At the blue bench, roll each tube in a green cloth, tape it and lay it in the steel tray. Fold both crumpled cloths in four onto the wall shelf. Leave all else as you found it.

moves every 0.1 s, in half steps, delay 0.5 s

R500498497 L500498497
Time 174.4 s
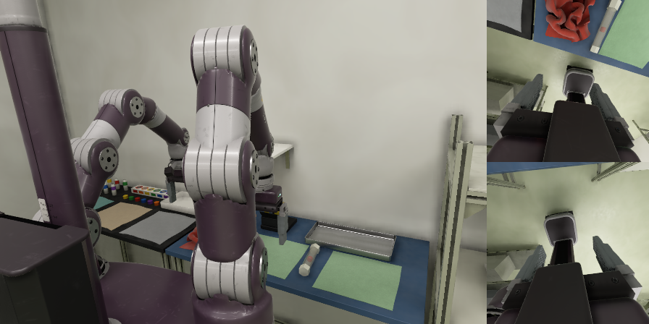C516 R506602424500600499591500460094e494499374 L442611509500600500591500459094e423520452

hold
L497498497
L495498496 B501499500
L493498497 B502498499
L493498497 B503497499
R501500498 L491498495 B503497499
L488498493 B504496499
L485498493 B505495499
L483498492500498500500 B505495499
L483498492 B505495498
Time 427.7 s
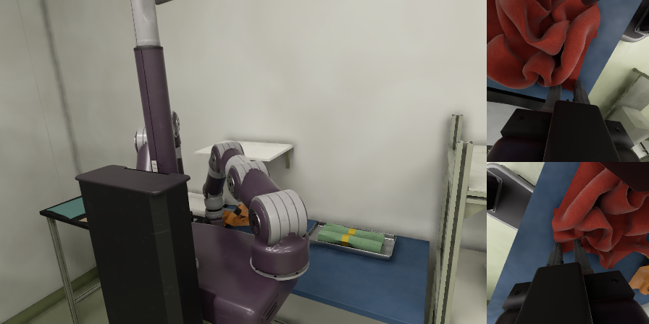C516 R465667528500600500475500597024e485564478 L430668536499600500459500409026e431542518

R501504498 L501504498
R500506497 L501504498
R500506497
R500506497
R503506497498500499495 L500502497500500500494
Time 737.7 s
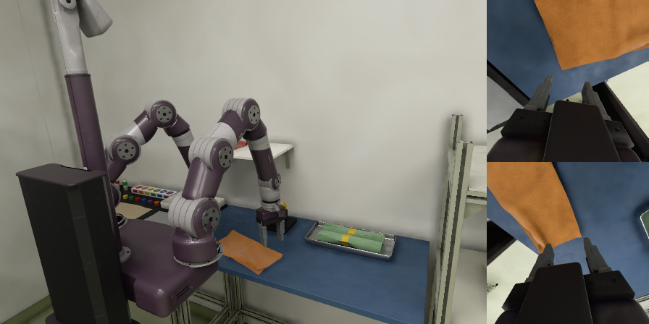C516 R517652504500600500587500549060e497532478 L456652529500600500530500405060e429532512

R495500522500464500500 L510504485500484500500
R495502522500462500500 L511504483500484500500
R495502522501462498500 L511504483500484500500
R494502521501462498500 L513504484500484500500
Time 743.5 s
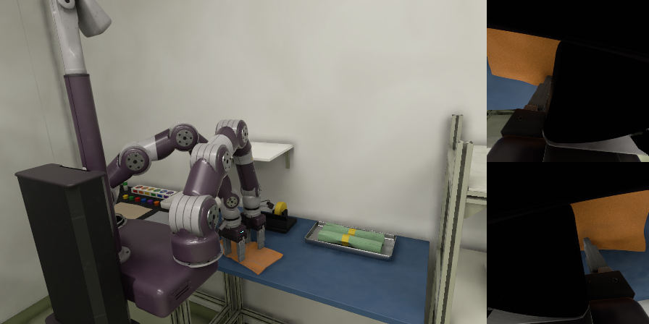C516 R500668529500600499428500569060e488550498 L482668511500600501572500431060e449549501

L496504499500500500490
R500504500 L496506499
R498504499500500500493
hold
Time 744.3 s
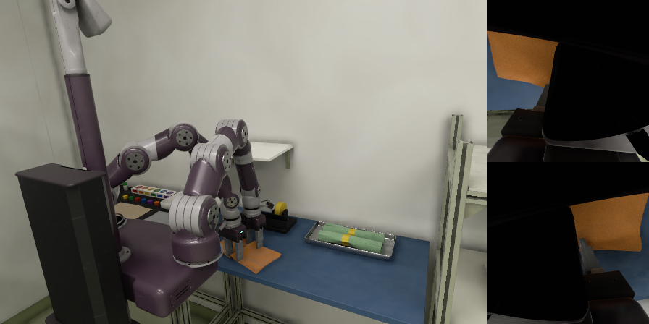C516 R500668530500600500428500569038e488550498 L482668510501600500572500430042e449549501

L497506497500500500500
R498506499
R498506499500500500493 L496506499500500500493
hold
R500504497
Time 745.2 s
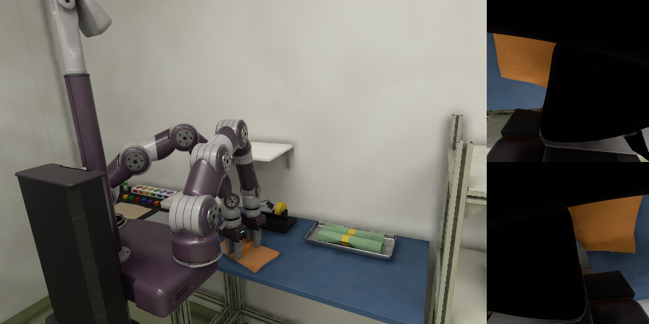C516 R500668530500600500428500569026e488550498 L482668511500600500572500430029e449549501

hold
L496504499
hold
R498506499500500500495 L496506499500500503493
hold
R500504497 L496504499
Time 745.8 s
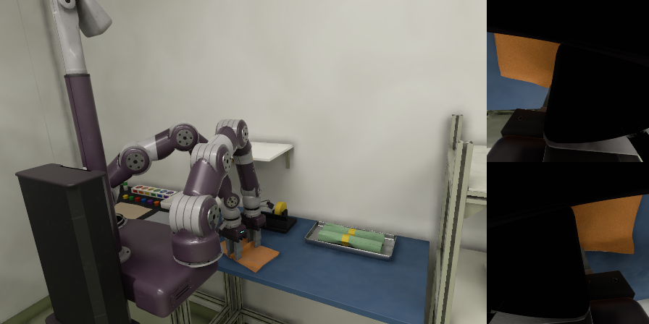C516 R500668530500600500428500569021e488550498 L482668511501600500572500431023e449549501

hold
hold
R498504499
hold
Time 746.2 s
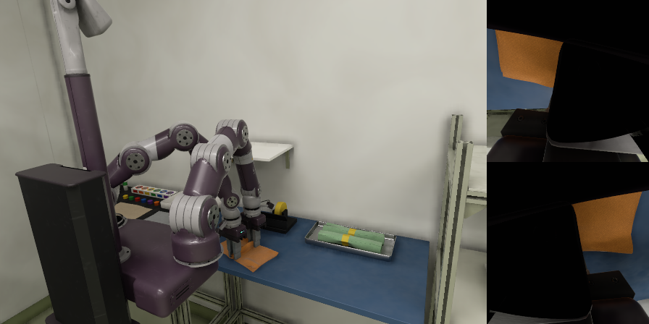C516 R500668530500600500428500569016e488550498 L482668511500600500572500431017e449549501

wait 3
R498504499500500500492 L496504499500500500492
R498504499500500500492 L496506499500500500492
L496506499500500500495
L496504499500500500495
hold
hold
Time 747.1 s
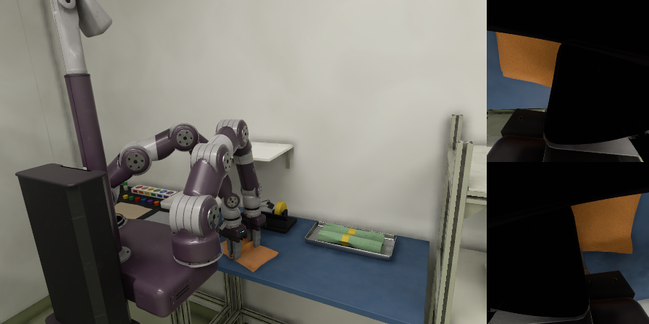C516 R500668529500600500428500569016e488550498 L482668511500600500572500431016e449549501

R498506499 L496506499
hold
R498504499
L496504499
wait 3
L496506499
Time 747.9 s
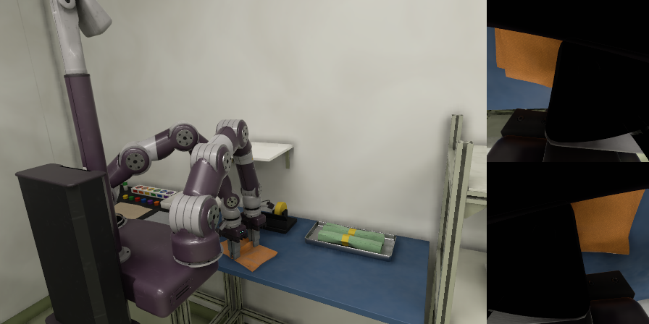C516 R500668529500600500428500569007e488550498 L482668510501600500572500431007e449549501

hold
L496504499
hold
hold
hold
L496506499
hold
hold
L496504499
hold
hold
hold
L496506499
hold
L496504499
hold
R498506499
hold
R498504499 L496506499
hold
hold
L496504499
hold
hold
hold
L496506499
hold
L496504499
hold
hold
hold
L496506499
hold
hold
L496504499
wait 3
L496506499
hold
hold
R498498499 L498498499500500500500
hold
R498500499500500500495
hold
hold
R498498499 L498498499
hold
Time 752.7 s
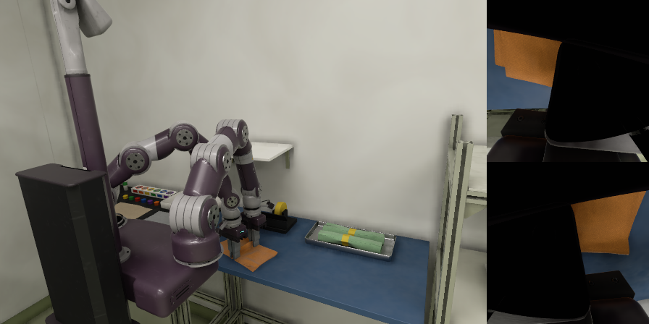C516 R500668529500600500428500569007e488550498 L482668511501600500572500431007e449549501

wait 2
R498498499500500500510
R497498500500500500503
hold
R498500499
hold
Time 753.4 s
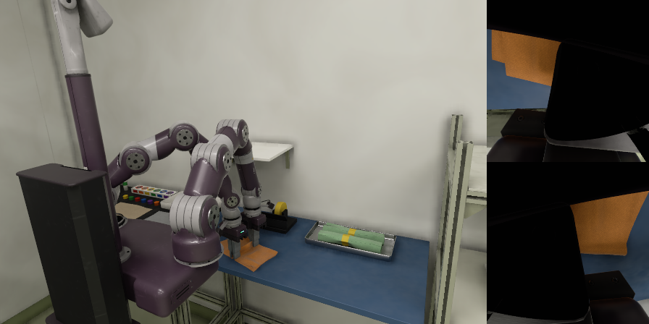C516 R500668529499600500428500569003e488549498 L482668510500600500572500431007e449549501

hold
hold
hold
hold
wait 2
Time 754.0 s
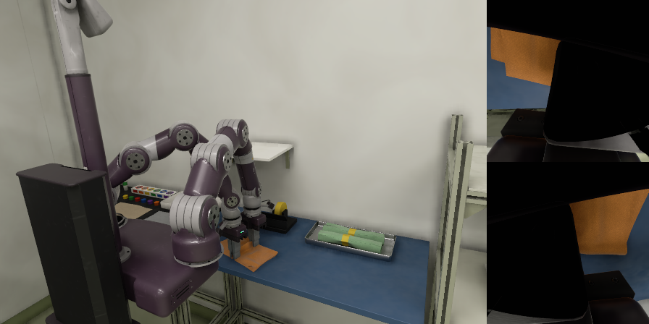C516 R500668529499600500428500569005e488549498 L482668510500600500572500431007e449549501

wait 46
R498498499501500498500 L496498499
R497494497 L493496499499502502500
R497486497501502498500 L493488497
R497478497 L495480496
R497474497 L495476496
R495474496 L495476496
R495474496500502497500 L494476495499502502500
R495476496 L494476495
R495476496 L495476496
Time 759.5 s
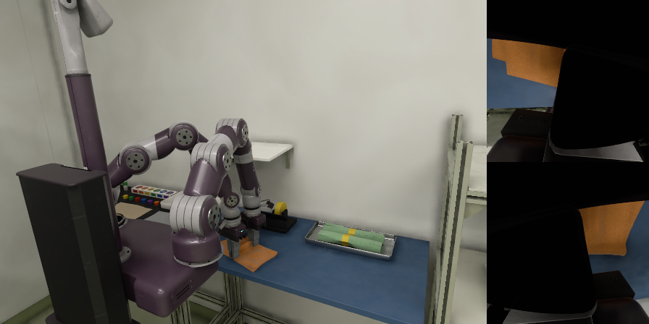C516 R500667529500600500428500569005e488548497 L481667510500600500572500430007e448548501

R494476495 L495476496
R494474495 L494476495
R494474495500502500500 L494476495500502500500
R495476493 L494476495
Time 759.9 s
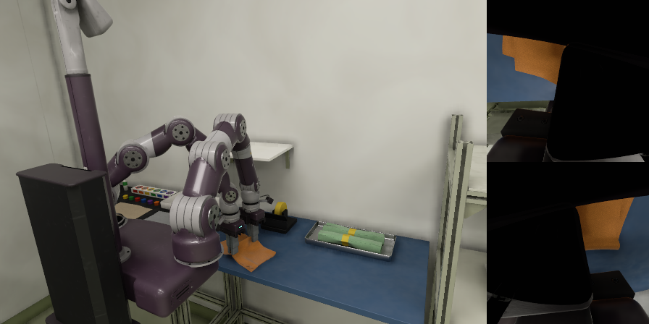C516 R500662528501600500429500570005e486544495 L480662510499600500571500430007e446544500

R495476493499502502500 L494476495500502500500
R495476493500504500500 L494476495500502500500
R495478493 L494476495500504500500
R495482493500502500500 L495480496
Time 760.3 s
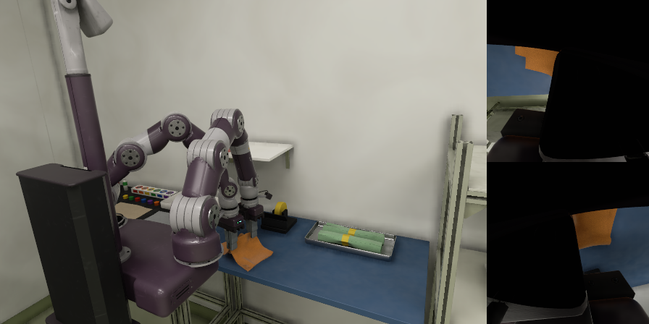C516 R499657528501600501429501570005e485540493 L480657509499600499571500430007e444541499

R497484497 L497486497
L497492497
hold
R498498499
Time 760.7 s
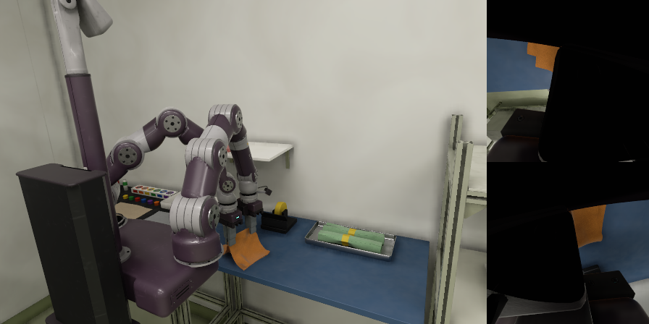C516 R498652527501600501430500572005e484536490 L479652508499600500570500428007e441537498

hold
L496498499
R497492497500502500500 L494492498500504500500
R497484495500506500500 L493484499500506500500
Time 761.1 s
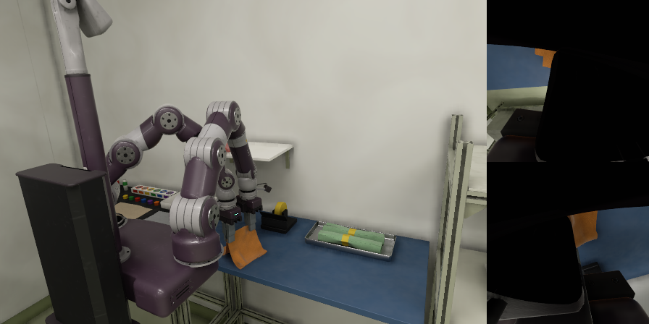C516 R498649526501600501431500572005e483534488 L478649508499600500569500428007e439535497

R495474491500510500500 L490474497500510500500
R494466488500514500500 L487468497500514500500
R496466486500516500500 L486466499500516500500
R496468486500518500500 L484468500500516500500
R497470487500520500500 L487470503500518500500
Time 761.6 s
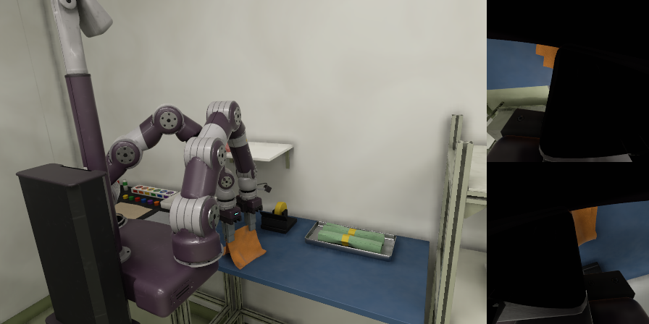C516 R498649526501600500431500573005e483534488 L478649507499600500568500427007e439534497

R497470487497520500500 L486470504500520500500
R497472487497522500500 L486472504500522500500
R497474485500524500500 L488474506500524500500
R497476485500528500500 L487476507500528500500
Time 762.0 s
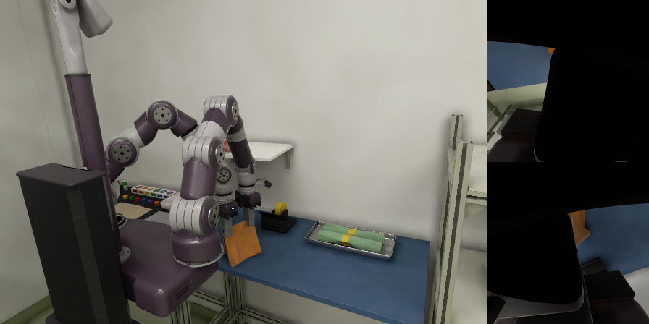C516 R497643524501600501439500579005e482529483 L476643507499600500561500421007e435530496

R497476485500530500500 L487476510500530500500
R497478485500530500500 L488478511502530501500
R498478483500530500500 L488478511502530501500
R497478482500532500500 L490478512500532500500
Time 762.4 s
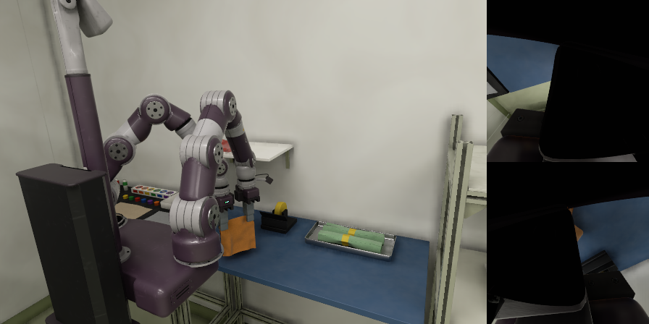C516 R497636521501600500454500589005e480525478 L473636508500600500546500411007e429525496

R495476483500532500500 L492478514500534500500
R494478485497532500500 L492478514500532500490
R493476484497532500500 L492476514500532500500
R493476484500532500500 L493476515500532500500
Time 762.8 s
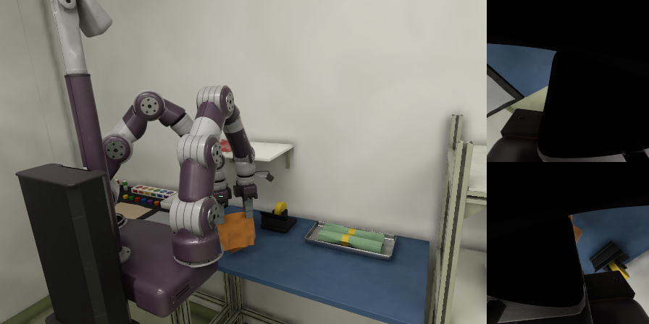C516 R497632518501600500471500596005e479522474 L471632510499600500528500404005e426523496

R493474487500530500500 L496474515503530500500
R493472487501530498500 L497472513503530500500
R491472485504530498500 L496472515504530498500
R490470487506530499500 L496472515507528498500
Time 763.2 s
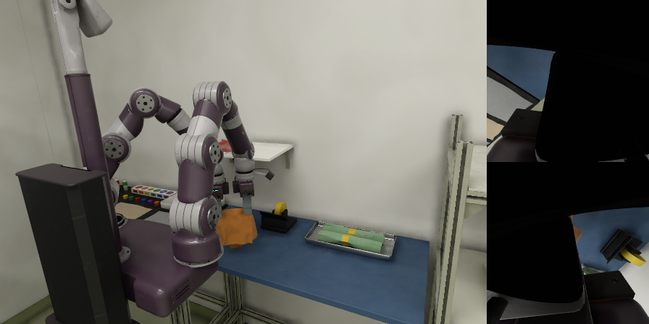C516 R496627515501600500495500600005e478519470 L469627513499600500505500400004e423521497

R489470488507528498500 L497470513507528498500
R489468488508528496500 L498468512508530496500
R489470488507528498500 L500468513510528498500
R490474490506522499500 L500474510510522498500
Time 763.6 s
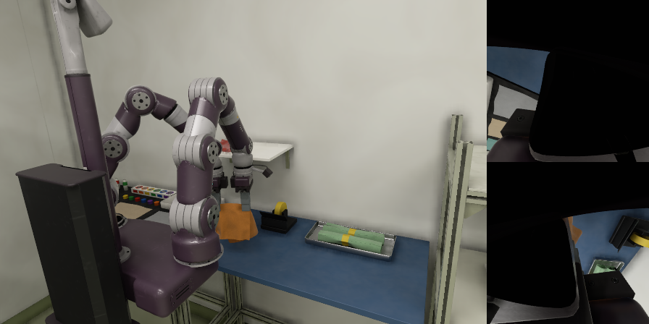C516 R495622512501600500518500598005e476516465 L469622517500600501481501402004e420519497

R492480494504516498500 L499482507507516498500
R495490496 L499490504503510500500
R497496497500502500500
L498498499
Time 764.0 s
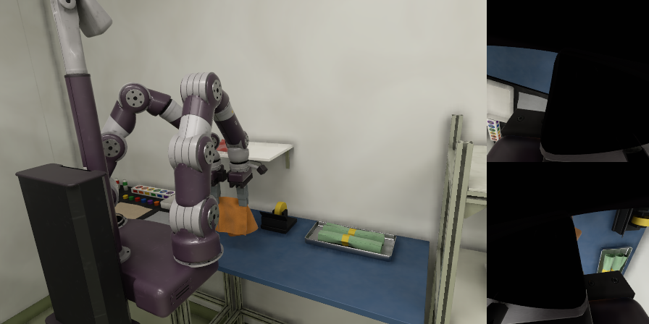C516 R494616509504600505539494592005e472513457 L468616520503600505461506408004e415516496

hold
hold
hold
hold
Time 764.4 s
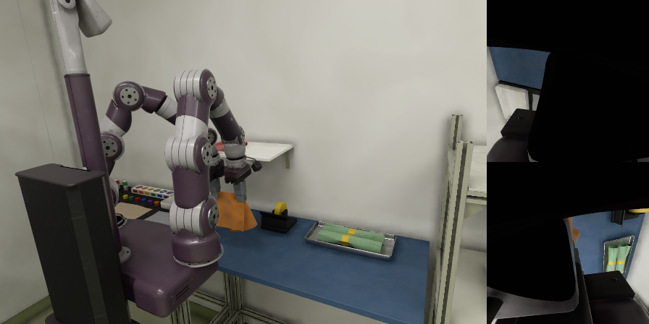C516 R492612508506599508550490586005e470511452 L469612522505599510449511414004e413515495

hold
hold
hold
hold
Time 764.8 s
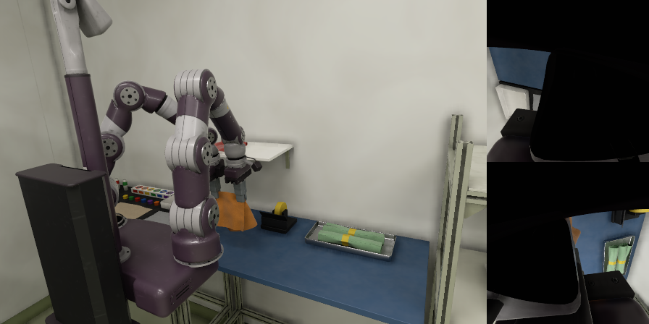C516 R492612508506600508550490586005e470511452 L469612522504599510449510414004e413515495

hold
hold
R498494499 L498494499
R498488499e500488500 L498488499e500488500
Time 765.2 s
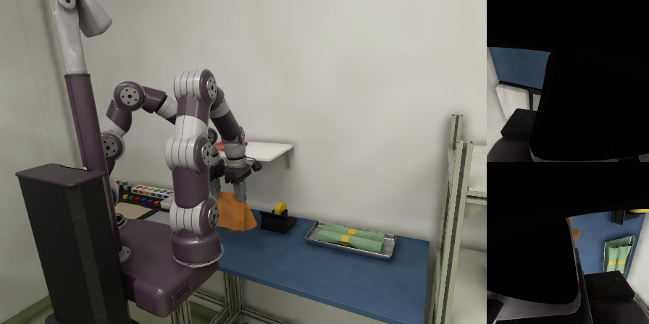C516 R492612508506600508550490586005e470511452 L469612522504599509449510414004e413515495

R498478499e500476500 L498478499e500476500
R498468499e502466501 L498468499e502466501
R498460499e500460500 L498460499e500460500
R498454499e498454499 L498454499e498456499
R497446497e498454496 L498446499e496454499
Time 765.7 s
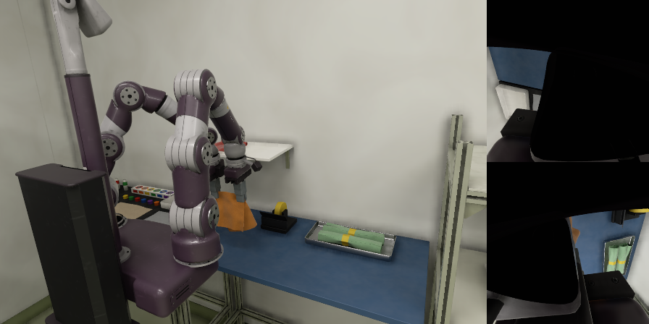C516 R492611508506600508550490586005e470511452 L469611522504599509449510414004e413514495

R497444497e498454493 L498446499e494452498
R497448500e498454496 L497450497e496454499
R498454499e500456500 L498454499e498456499
R498456499e500456500 L498456499e500456500
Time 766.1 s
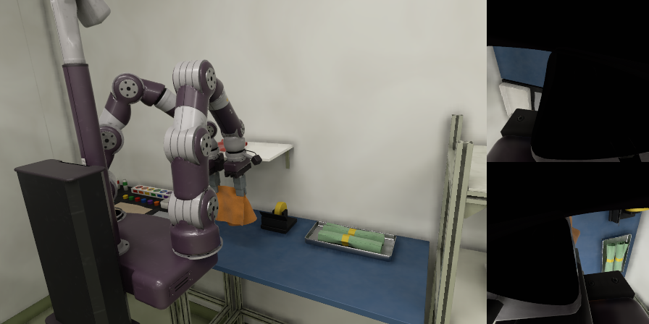C516 R492604508506600508550490586005e470502452 L469604522504599509449510414004e413506495

R498456499e500456500 L498456499e500454500
R498454499e500454500 L498454499e500454500
R498454499e500454500 L498452499e500454500
R498454499e500454500 L498452499e498454499
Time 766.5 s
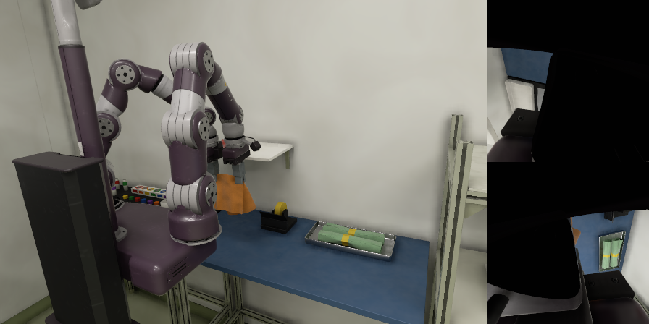C516 R492593508506600508550490586005e470493451 L469593522505599510449511414004e412496494

R498452499e498454499 L498454499e498454499
R498452499e500454497 L498454499e498454499
R498452499e498454499 L498454499e498454499
R497456500e500456500 L498456499e500456500
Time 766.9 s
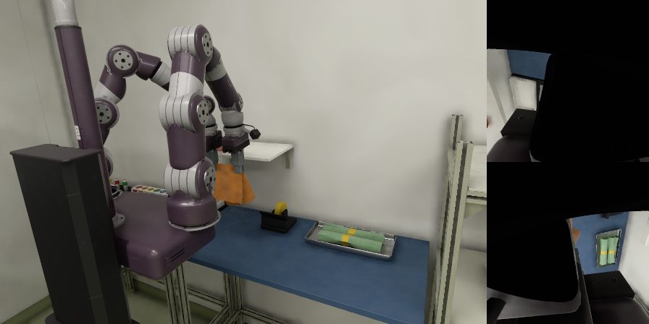C516 R492583508506600508550490586005e470483451 L469583522504599510449510414004e412487494

R496458499e500456500 L497456500e500456500
R497456497e500456500 L496456499e500456500
R498454499e498454499 L497454497e498454499
R498452499e500454500 L498452499e498454499
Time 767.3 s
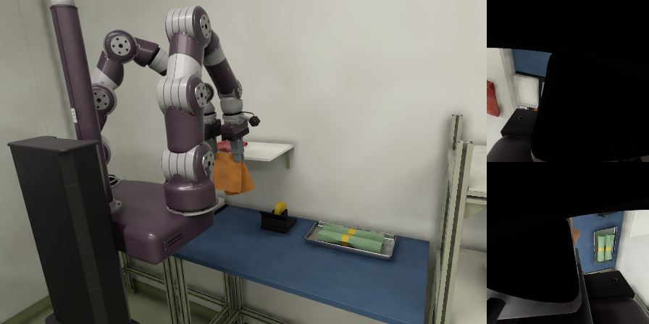C516 R492575508506600508550490586005e470476451 L469575522504599510449510414004e412479494

R498454499e500454500 L498452499e500454500
R498454499e500454500 L498454499e500454500
R498454499e500454500 L498456499e500456500
R497454497e498456499 L498454499e498456499
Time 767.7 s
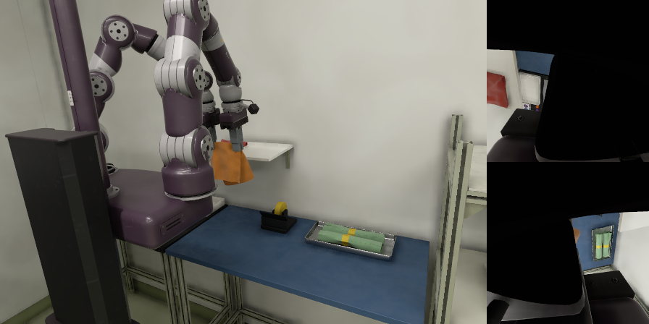C516 R492564508506600508550490586005e470464451 L469564522504599509449510414004e412467494

R497458497e500458500 L497458497e500456500
R497464497e502458504 L497464497e504458501
R498472499e502462507 L498472499e506464502
R498482499e502476504 L498482499e502478501
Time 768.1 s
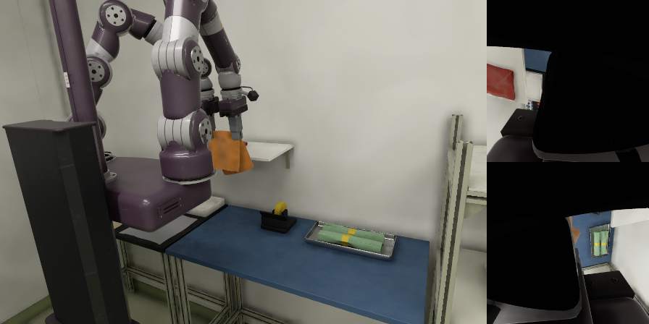C516 R492556508506600508550490586005e470456451 L469556522504599510449510414004e412460494

Le498492499
hold
L498496499
hold
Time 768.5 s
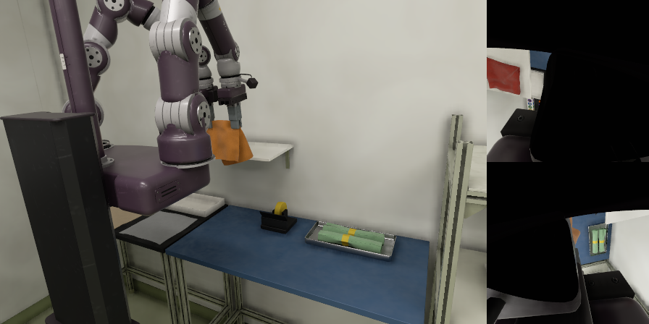C516 R492547508506600508550490586005e470447451 L469547522504599510449510414004e412451495

hold
R501502506503502500500 L501504506501500498500
R503510515504502498500 L503512515503500497500
R508520525505500497500 L508520525507500495500
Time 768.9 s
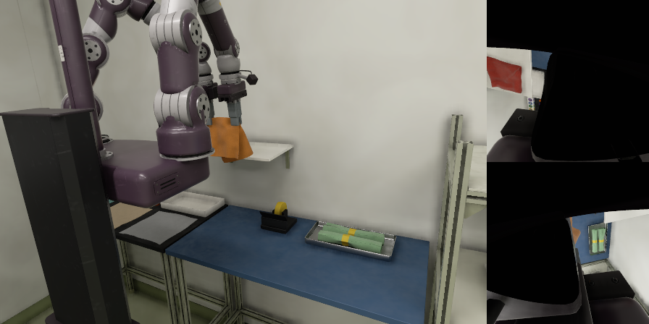C516 R492545508506600508550491586005e470444452 L469545522504599510449510414004e413448495

R512528533508500496500 L511526532507500495500
R512530536509500495500 L512528536507500495500
R512530536509500495500 L512528536509500495500
R511528534509500495500 L514530534509500495500
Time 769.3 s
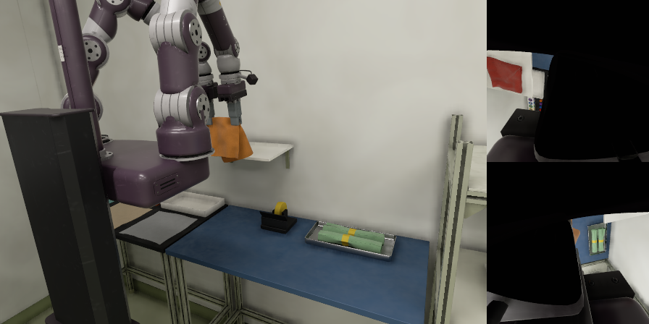C516 R493546509506599509551489585005e471445454 L469546523505599510449511414004e414449496

R511528534509500495500 L512528533508500493500
R511528534509500495500 L512528533508500493500
R512528533508500496500 L512528533509500495500
R509522528508500496500 L509522528507500495500
